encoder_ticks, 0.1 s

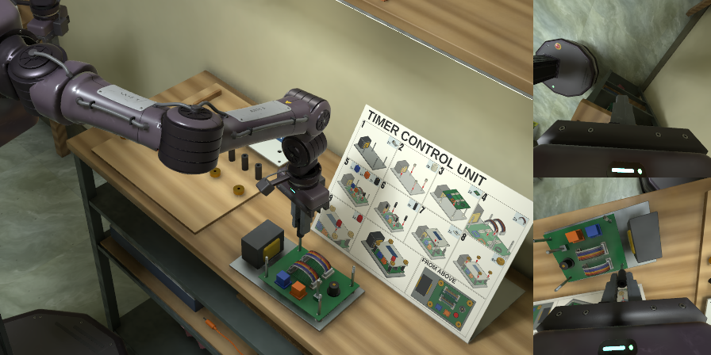R joints 100 87 -120 86 -71 2 -75, 373 -558 100, 0 0 -100, 28 96 0, 15. L joints 110 49 -128 107 -64 6 -108, 453 250 137, 0 -1 -100, 96 29 0, 0. Torso joints 763. Base. Camera -636 -1239 1307, 59 45 -66, 61 -80 0
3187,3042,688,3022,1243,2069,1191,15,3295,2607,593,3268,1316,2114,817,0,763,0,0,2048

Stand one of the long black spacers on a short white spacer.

3180,3039,684,3019,1255,2071,1192,0,3295,2607,593,3267,1316,2114,817,0,762,0,0,2048
